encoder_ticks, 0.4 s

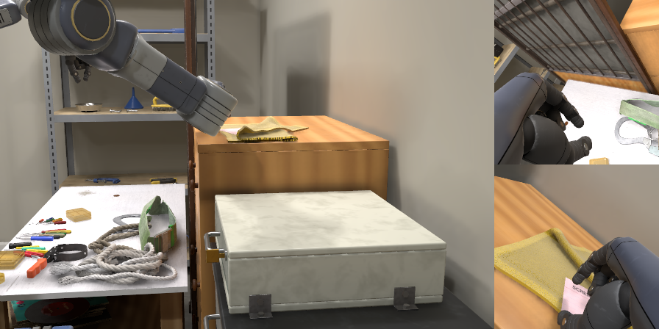R joints 4 62 -69 79 -5 -93 83, 631 -24 1088, 43 -11 -90, 81 -38 43, 21, tips 15 22 124, 15 72 126, 6 43 74, -10 40 66, -21 39 60. L joints 81 87 -70 102 72 -69 25, 511 391 1186, 14 1 -99, -99 -9 -14, 4, tips 15 -33 124, 16 -60 125, 6 -43 75, -10 -40 66, -21 -39 60. Torso joints 675. Camera -420 -944 1236, 77 61 -19, 62 -79 0
2093,2756,1258,2949,1991,988,2989,21,15,22,124,15,72,126,6,43,74,-10,40,66,-21,39,60,2968,3034,1256,3204,2866,1259,2338,4,15,-33,124,16,-60,125,6,-43,75,-10,-40,66,-21,-39,60,675

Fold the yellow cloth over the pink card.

2047,2775,1318,2871,2024,950,3015,21,15,22,125,15,72,125,6,43,75,-10,40,66,-21,39,59,2968,3033,1256,3203,2866,1260,2337,4,15,-33,124,15,-61,125,6,-43,74,-10,-40,66,-22,-39,60,675
